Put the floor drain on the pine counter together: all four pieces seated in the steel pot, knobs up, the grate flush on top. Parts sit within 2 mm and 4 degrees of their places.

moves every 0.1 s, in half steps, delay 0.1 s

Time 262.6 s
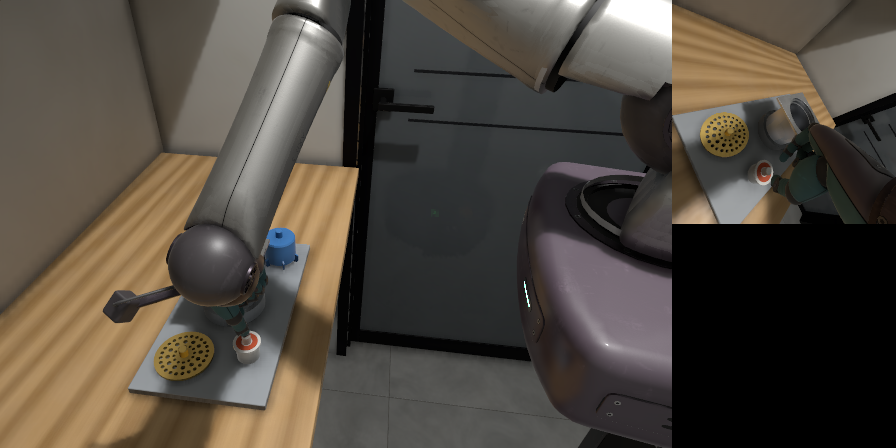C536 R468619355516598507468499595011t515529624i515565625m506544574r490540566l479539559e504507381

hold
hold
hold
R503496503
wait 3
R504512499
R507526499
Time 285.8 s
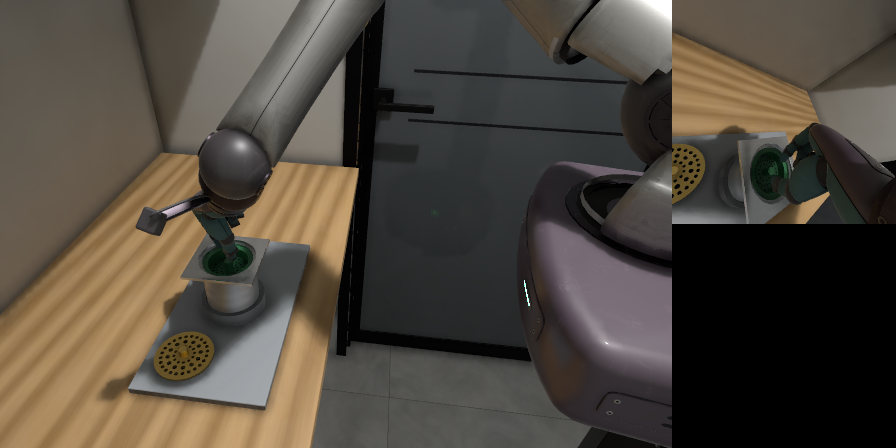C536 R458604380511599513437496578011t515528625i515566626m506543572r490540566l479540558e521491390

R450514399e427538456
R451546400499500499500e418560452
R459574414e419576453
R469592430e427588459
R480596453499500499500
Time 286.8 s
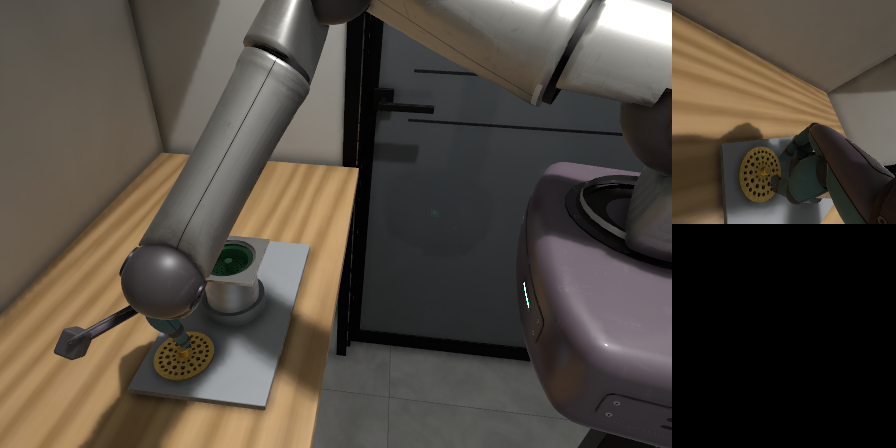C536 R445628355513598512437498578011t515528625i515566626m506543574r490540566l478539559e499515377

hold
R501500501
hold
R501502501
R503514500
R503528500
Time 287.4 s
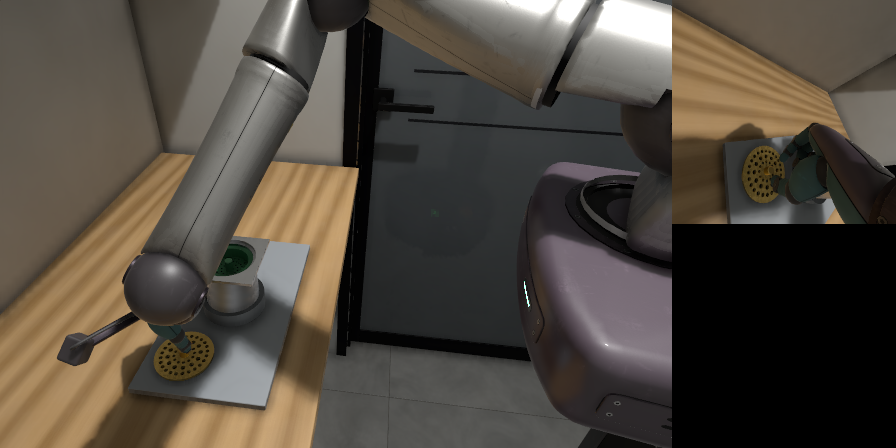C536 R444629355512598512437498578011t515528625i515566626m506543574r490540566l478539559e498516376

R503532500
R503528500
hold
R503506500
hold
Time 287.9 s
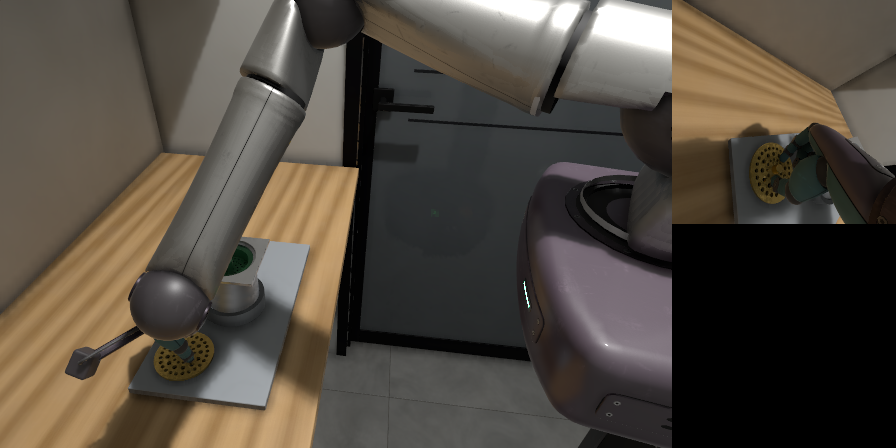C536 R445635355512598512437498578011t515528625i515566626m506543574r490540566l478539559e497520375

hold
Rt500505500i500494500
hold
Rt500505500i501494500
Rt500505500i501494500
Rt500505500i501494500
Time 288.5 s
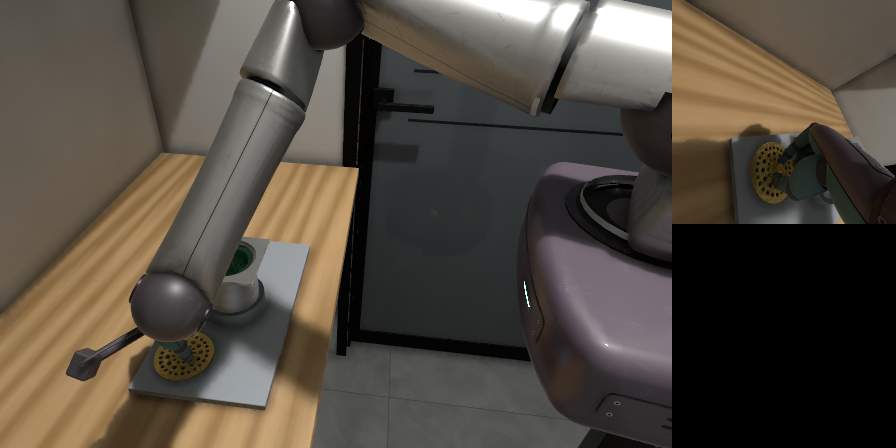C536 R445635355512598512437498578004t515533625i516560626m506543574r490540566l478539559e497520375

Rt500501499i500497499
Rt500506498i501493497m500500499r500501499
Rt501509497i502490496m500500497r500500497l501501497
R500492500
R500480500t501510497i501491497m500500497r500500497
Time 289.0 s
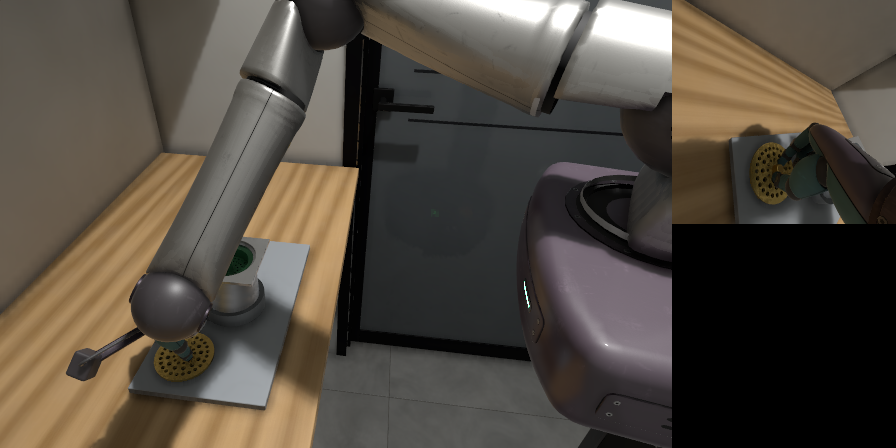C536 R445635355512598512437498578002t515534624i516557626m506543572r490540564l479540558e497520375

R501458501m500500497r500500497l501500498e511476512
R503434500m500500497r500500497l500500498
R501410501
R501390501m500500497r500500497l500500498
R505380509
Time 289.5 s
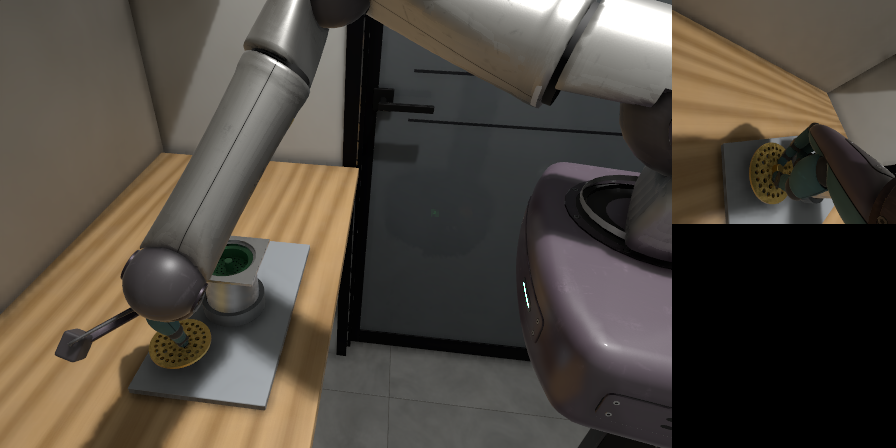C536 R444623355512599512437498578001t515534624i516557625m506544568r490540561l479540554e501509378

R512378519m500500497r500501497l500501498e548414521
R523392539
R534412564m500500497l500501498
R544446586m500501498r500501499
R550482599
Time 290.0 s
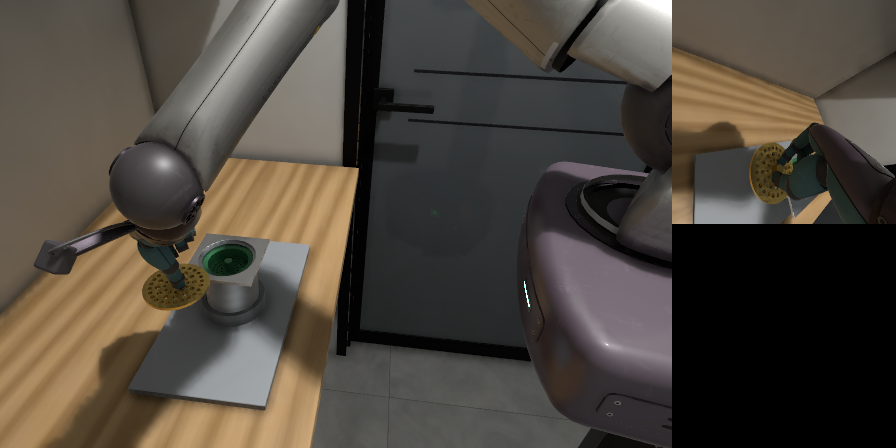C536 R448601361512598512437498578002t515534624i516557625m506544565r490541557l478541552e511494382

R550514596e558494546
R544534583m500501499r499501499l500501500e544510543
R533540560e526522533
R520536536
R511526517
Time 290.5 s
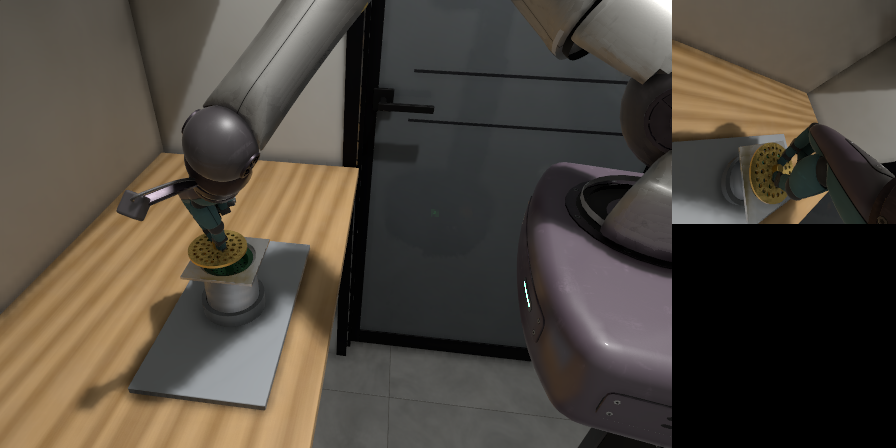C536 R458604381512598512437498578002t515534624i516557625m506546563r490542556l478542551e523492392

hold
hold
hold
hold
R503506500
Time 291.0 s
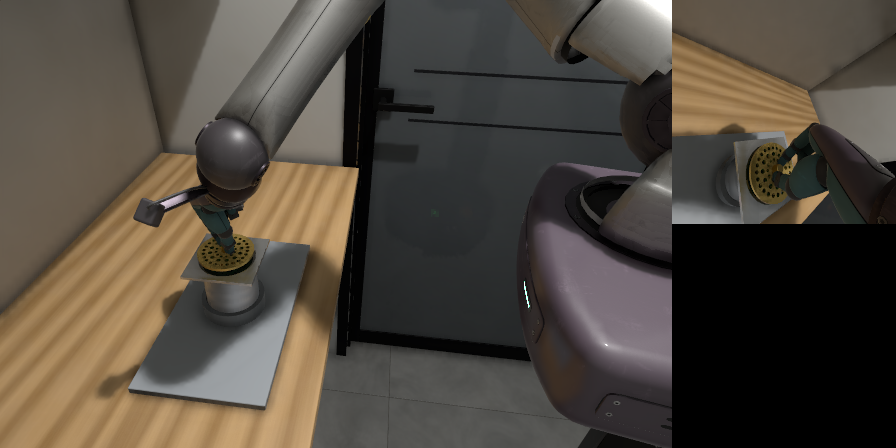C536 R458606382512598512437498578002t515534624i516557625m506546563r490542556l478542551e523493393

R504514502
R503518503
R501514501
hold
hold
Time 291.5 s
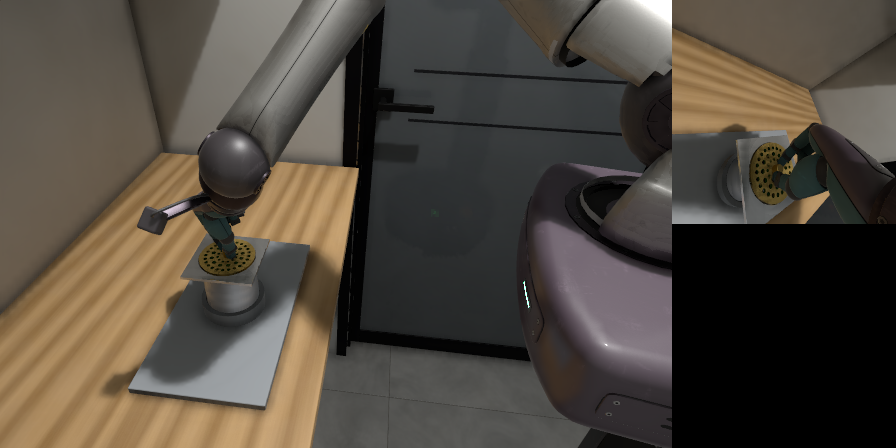C536 R458609383512598512437498578002t515534624i516557625m506546563r490542556l478542551e522495393

hold
R501500499t501507498i501494498r500501500
Rt500502499i500498499
Rt500499500i500501500r500499500
R503498500t500497500i500503500r500499500
Rt500495500i499505500
Rt500494500i499507500m500498504r500499502l501498502
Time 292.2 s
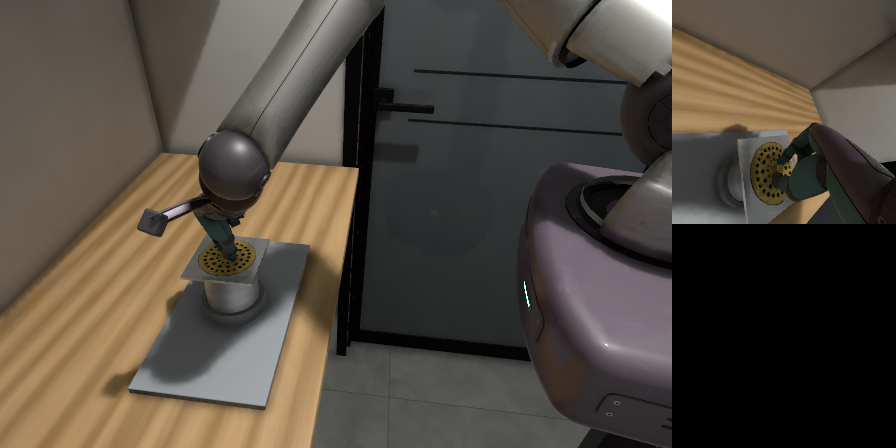C536 R458610383512598512437498578007t515531624i516560625m506546563r490542556l478542551e522496393

Rt500497500i499505500m500497505r500499506l500499503
Rm500499505r500499505l500499504
R501496499m500500503l500499503
R501482499m500500502r500500502l501498504
R504462499m500500502r500500502
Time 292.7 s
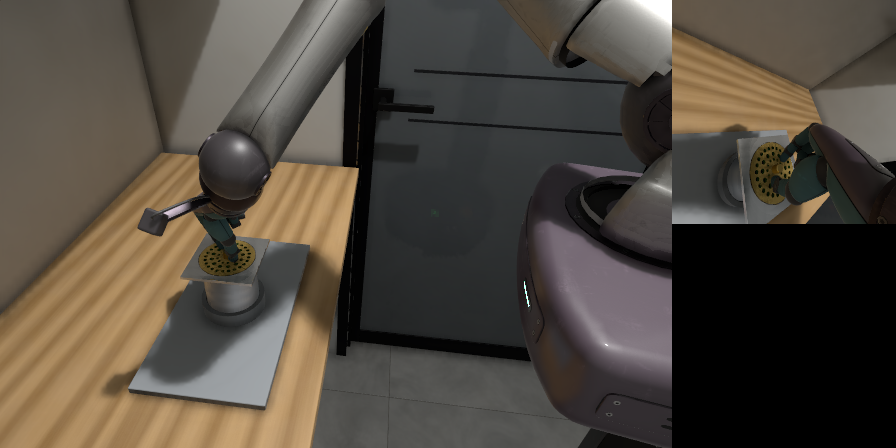C536 R458610383512598512437498578012t515528624i515566626m507543568r490540562l478540555e522496393

R513432496m500500502r500500502l501499503e531450495
R526408489m500500502r500500502e547430491
R550400477m500500502r500500502e560418484
R573410466m500500502r500500502e566416479
R584428461499500499500m500500502e564424477
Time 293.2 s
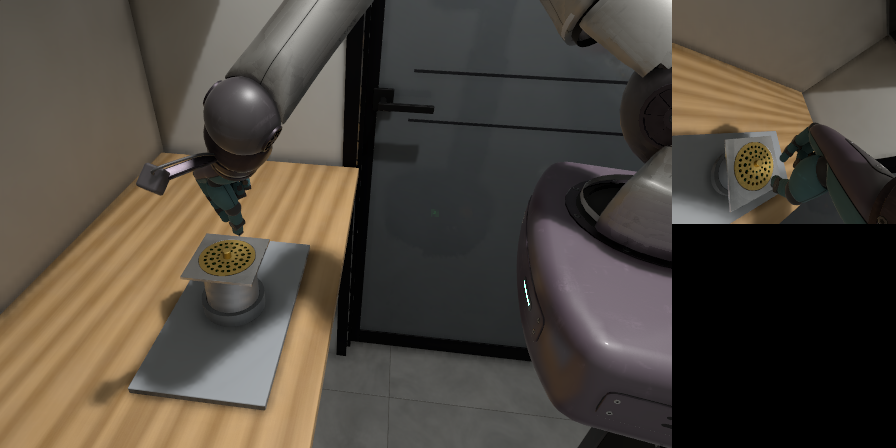C536 R466591379512599512437498578012t515528624i515566626m507543571r490540565l479539559e533480390

R581442463m500500502e557436476
R564460472m500500502
R544474480m499501502
R523486489
hold
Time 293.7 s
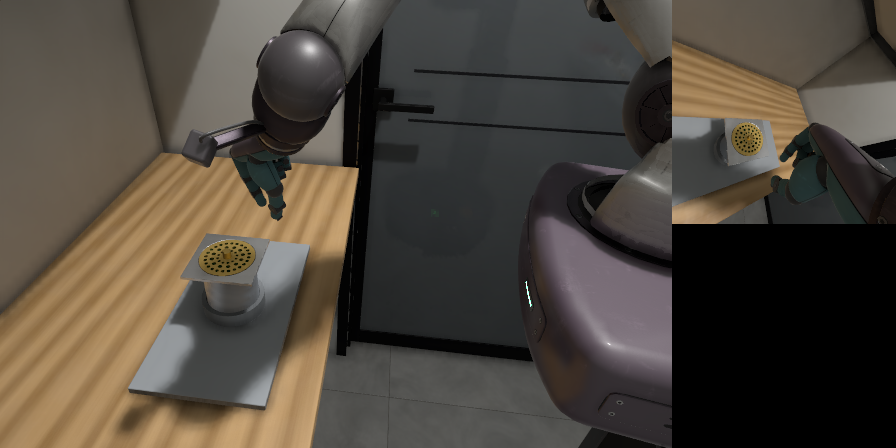C536 R479582373512599512437499578012t515528624i515566626m506543574r490540566l479539559e542470386

R504498499
hold
hold
hold
hold
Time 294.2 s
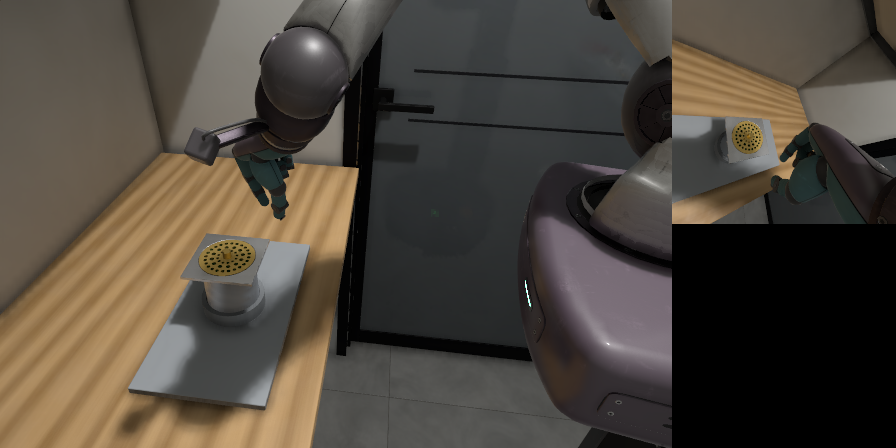C536 R479582373513599512437499578012t515528624i515566626m506544574r490540566l479539559e542469386

hold
hold
hold
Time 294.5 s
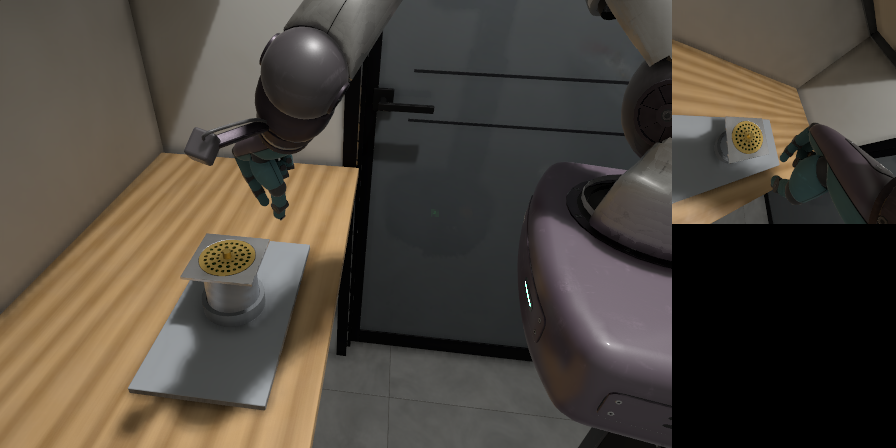C536 R479582373513599512437499578012t515528624i515566626m506544574r490540566l479539559e542469386

hold
hold
hold
hold
hold
hold
hold
hold
hold
hold
hold
hold
hold
hold
hold
hold
hold
hold
hold
hold
hold
hold
hold
hold
hold
hold
hold
hold
hold
hold
hold
hold
hold
hold
hold
hold
Ri501499500
hold
Ri500499500
Ri499500500
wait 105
done
